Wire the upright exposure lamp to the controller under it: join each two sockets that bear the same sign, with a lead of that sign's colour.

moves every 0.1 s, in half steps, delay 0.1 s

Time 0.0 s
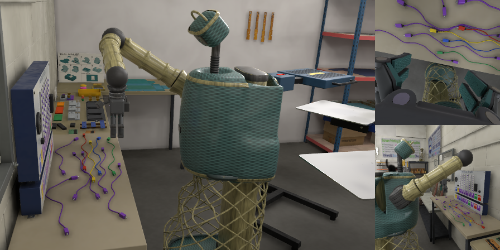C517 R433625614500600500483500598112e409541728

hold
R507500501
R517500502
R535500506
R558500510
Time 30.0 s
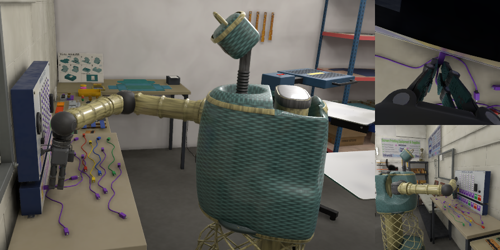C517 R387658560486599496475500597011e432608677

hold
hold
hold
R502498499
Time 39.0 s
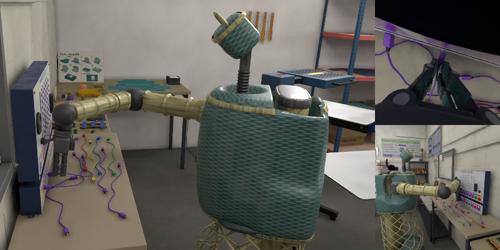C517 R381658587489599497475500597011e440609696

R481502494
R483502493
hold
hold
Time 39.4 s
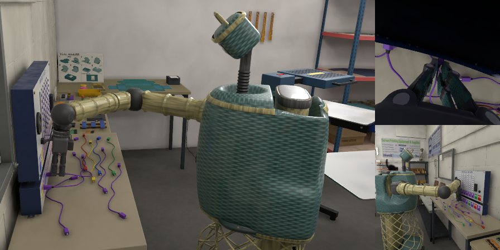C517 R380658586489599497475500597011e440609696

R497502499
R505502502
hold
R505500502
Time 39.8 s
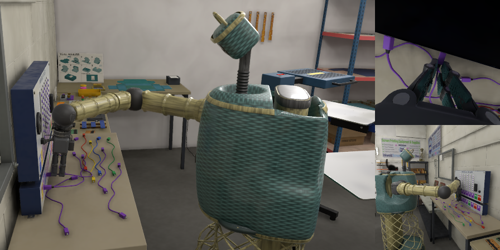C517 R380658586486599496474500597011e440608697

hold
hold
R502498499500500500500
hold
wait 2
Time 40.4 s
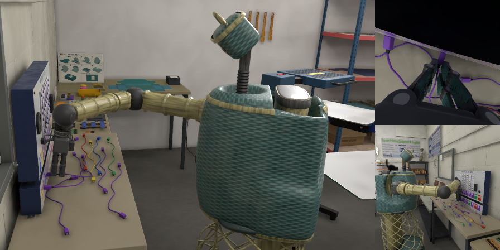C517 R380658586486599496474501597011e440608697

R500500500
hold
hold
hold
R500500500500500500512
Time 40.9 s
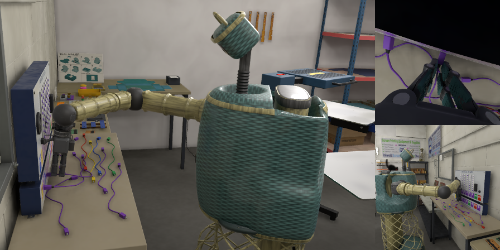C517 R380658586486599496474501597011e440608697

hold
hold
hold
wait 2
R513492502502500499495
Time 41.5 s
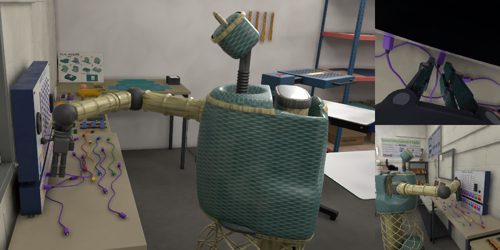C517 R380658587486599496474501597024e440608697

R526482507
R546468514500494500500e515488528
R558460524500486500500e522488541
R556468538501466497500e531488549
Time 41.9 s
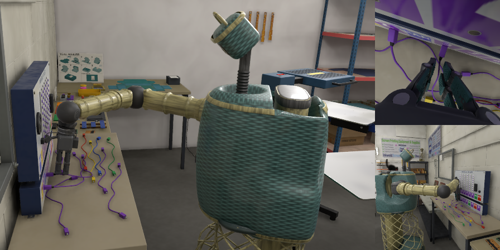C517 R387654589487599496471500596019e443606703

R548484547503446496500e534496555
R542498553502436495500e535508554
R533494553502434495500e535506554
R533498550503434496500
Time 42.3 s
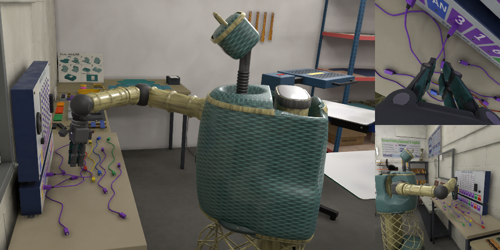C517 R397650599491599492437500578019e451606714

R532500547504434498500e534506543
R531502545504434498500e530512539
R528498544503434496500
R529496541504434498500e529500532
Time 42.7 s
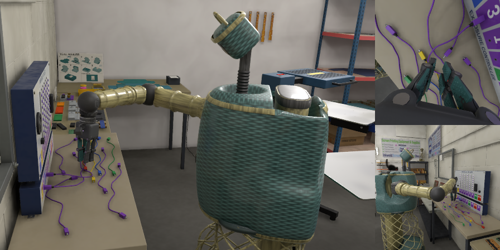C517 R404650609496600491408500539019e458606723

R530502539504432498500e525510530
R528508540504432498500e524512528
R526516536503438501500e525504525
R523538526503450501500
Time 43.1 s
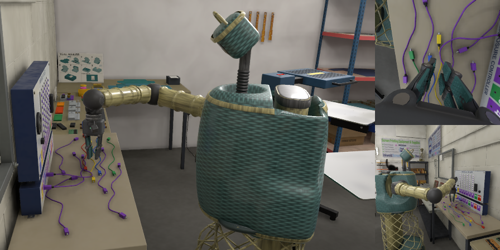C517 R410651618501600493401500490019e463609729

R514544518503466501500e514522513
R506542508502482499500e505524504
R503528501e503516501
R500512500
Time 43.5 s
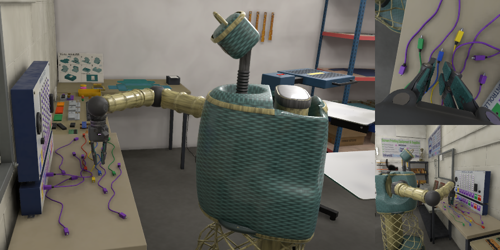C517 R413660621502600494405500468019e465613731

R499504498
hold
hold
R502498499
